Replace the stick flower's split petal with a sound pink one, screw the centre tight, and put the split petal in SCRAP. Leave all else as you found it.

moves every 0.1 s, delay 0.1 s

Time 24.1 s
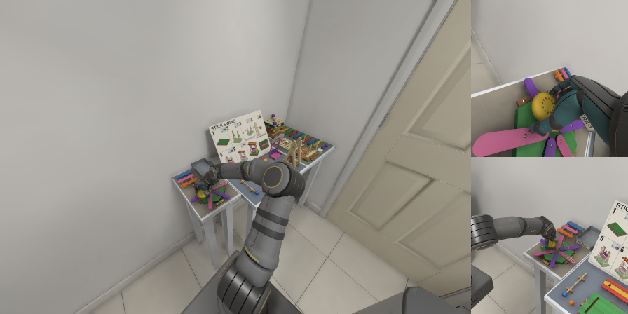C537 R461656380500600500414500551045t513500604i513578605m505537562e534573319

R522475518500510500500t500512500i500487500
R535484528500515500500t500511500i500487500e508498491
R542493533500518500500t500510500i500495500
R545500536500519500500t500508500i500495500
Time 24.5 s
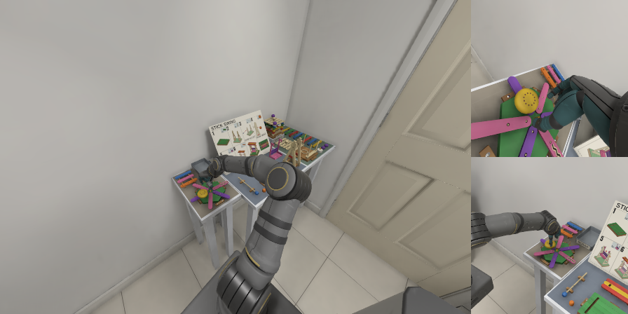C537 R468647385500600500420500560029t513510605i513566605m505537562e535570315

R542504533500518500500t500500499i500497500
R531511524500513500500t500504499i501491499m500500498
R519517515500508500500t500502500i500498500m500499500
R508517506500504499500t500503500i500497500m500499500
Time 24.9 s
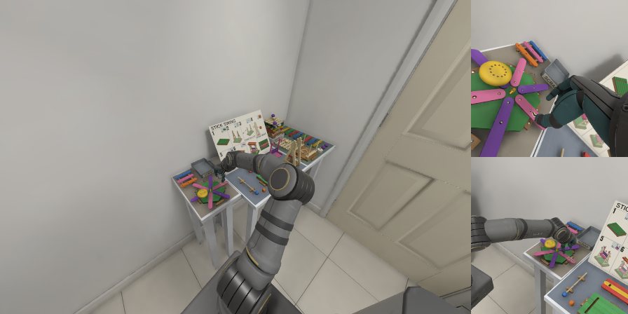C537 R483648397499600500435500576021t513515604i513561605m505537562e537572315

R502513503t500508499i500494499m500500499
R500508500t500500501i500501500m500501500
R499505500i500503500
Rt500497501
